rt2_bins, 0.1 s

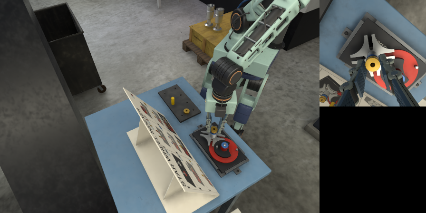R 489 104 977, 0 0 -100, -45 89 0, 27. Base. Camera 961 246 1655, -49 -43 -76, -59 80 -7

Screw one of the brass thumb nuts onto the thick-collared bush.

0 128 128 128 128 128 128 253 128 128 128
